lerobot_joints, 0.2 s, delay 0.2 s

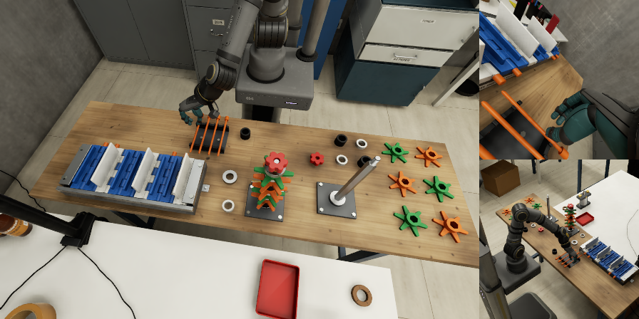R joints -8 11 -30 130 -52 38 112, 356 -210 62, 0 0 -100, 0 -100 0, 14, tips 12 23 104, 18 50 105, 3 49 106. Torso joints 494. Base. Camera 818 16 652, -50 -8 -86, -15 99 0
{"j1.pos": -8.3, "j2.pos": 11.2, "j3.pos": -29.5, "j4.pos": 130.4, "j5.pos": -51.9, "j6.pos": 38.1, "j7.pos": 111.6, "grip.pos": 17, "thumb_x.pos": 11.9, "thumb_y.pos": 23.1, "thumb_z.pos": 104.5, "index_x.pos": 17.8, "index_y.pos": 49.5, "index_z.pos": 105.4, "middle_x.pos": 3.1, "middle_y.pos": 49.3, "middle_z.pos": 105.6, "t1.pos": 493.9, "forward.pos": 0.0, "left.pos": 0.0, "turn_left.pos": 0.0}

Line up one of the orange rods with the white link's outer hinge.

{"j1.pos": -8.3, "j2.pos": 11.2, "j3.pos": -29.5, "j4.pos": 130.4, "j5.pos": -51.9, "j6.pos": 38.2, "j7.pos": 111.6, "grip.pos": 10, "thumb_x.pos": 11.4, "thumb_y.pos": 15.5, "thumb_z.pos": 104.4, "index_x.pos": 17.0, "index_y.pos": 34.5, "index_z.pos": 97.9, "middle_x.pos": 4.1, "middle_y.pos": 37.3, "middle_z.pos": 97.6, "t1.pos": 493.9, "forward.pos": 0.0, "left.pos": 0.0, "turn_left.pos": 0.0}
